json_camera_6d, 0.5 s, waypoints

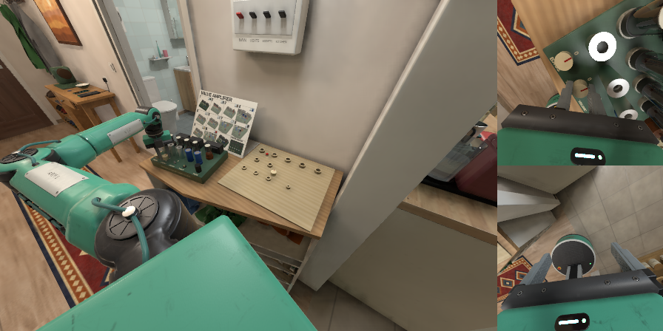R 508 194 259, 0 77 64, 62 50 -60, 110. L -409 -46 812, 1 76 65, 89 -30 35, 27. Base. Head 52 40. Camera 565, 0 -77 -64
{"right": {"position": [0.508, 0.194, 0.259], "rotation": [0.787, -0.396, 0.473, 0.617, 0.505, -0.604], "gripper": 0.110}, "left": {"position": [-0.409, -0.046, 0.812], "rotation": [-0.462, -0.572, 0.678, 0.887, -0.302, 0.349], "gripper": 0.027}, "base": [0.000, 0.000, 0.000], "head": [0.906, 0.697]}

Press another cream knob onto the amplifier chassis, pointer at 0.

{"right": {"position": [0.509, 0.194, 0.259], "rotation": [0.787, -0.397, 0.473, 0.617, 0.504, -0.604], "gripper": 0.110}, "left": {"position": [-0.409, -0.036, 0.819], "rotation": [-0.464, -0.568, 0.680, 0.886, -0.303, 0.352], "gripper": 0.017}, "base": [0.000, 0.000, 0.000], "head": [0.906, 0.697]}
